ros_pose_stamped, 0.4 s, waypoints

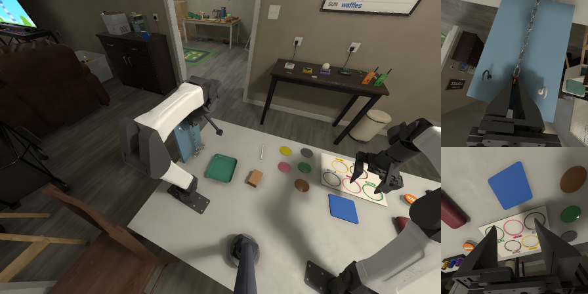R 398 -297 127, 0 -1 -100, 5 100 -1, 75. L 280 413 214, 12 78 -61, -99 6 -12, 9. Camera -93 40 642, 56 33 -76, 51 -86 0
right_pose: {position: {x: 0.3983, y: -0.2974, z: 0.1270}, orientation: {x: 0.025, y: 1.000, z: -0.006, w: 0.002}}
right_gripper: {position: 0.0750}
left_pose: {position: {x: 0.2803, y: 0.4134, z: 0.2141}, orientation: {x: -0.634, y: 0.637, z: 0.260, w: 0.354}}
left_gripper: {position: 0.0088}

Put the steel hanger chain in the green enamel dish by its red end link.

right_pose: {position: {x: 0.3983, y: -0.2973, z: 0.1270}, orientation: {x: 0.025, y: 1.000, z: -0.006, w: 0.002}}
left_pose: {position: {x: 0.2811, y: 0.4134, z: 0.2158}, orientation: {x: -0.663, y: 0.655, z: 0.209, w: 0.296}}
left_gripper: {position: 0.0000}
